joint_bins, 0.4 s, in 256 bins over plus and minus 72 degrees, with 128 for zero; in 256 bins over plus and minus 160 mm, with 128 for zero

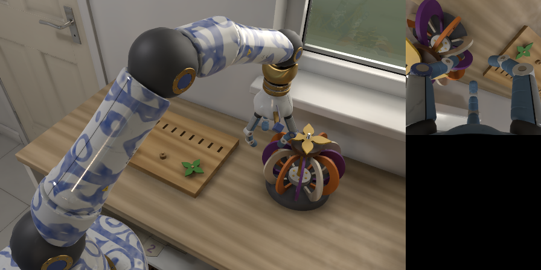R joints 30 37 17 80 -8 64 -102, 568 -162 183, 1 5 -100, 1 100 5, 58, tips 0 -37 147, 32 19 147, -32 18 147. Torso joints 572. Base. Camera -85 -388 816, 62 39 -68, 52 -86 -2

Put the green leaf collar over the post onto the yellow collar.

120 122 137 158 117 105 113 104 128 128 128 128 128 128 128 128 128 128 128 128 128
